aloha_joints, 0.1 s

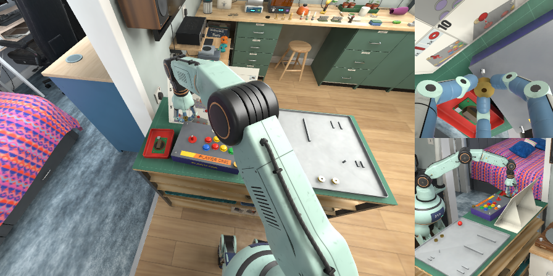R joints -36 51 55 -4 68 -166, 523 386 109, 0 0 -100, -92 -40 0, 19, tips 0 -17 146, 15 9 145, -16 8 146. Torso joints 284. Base. Camera 43 219 673, 56 7 -83, 13 -99 0
[-0.627, 0.888, 0.959, -0.078, 1.190, -2.900, 0.14, 0.000, -0.017, 0.146, 0.015, 0.009, 0.145, -0.016, 0.008, 0.146, 0.284, 0.000, 0.000, 0.000]

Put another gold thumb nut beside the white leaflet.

[-0.626, 0.891, 0.960, -0.077, 1.186, -2.899, 0.03, 0.000, -0.006, 0.141, 0.002, 0.002, 0.138, -0.002, -0.001, 0.138, 0.284, 0.000, 0.000, 0.000]
